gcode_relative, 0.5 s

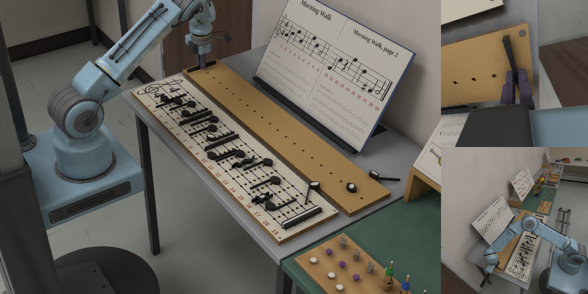R 590 258 14, 0 0 -100, 1 100 0, 7. Base. Camera -312 -1283 1038, 42 67 -61, 84 -54 -1

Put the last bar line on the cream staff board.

G91 G1 X-1.4 Y-3.2 Z25.5 A0.1 B0.2 C-1.9 S3.4
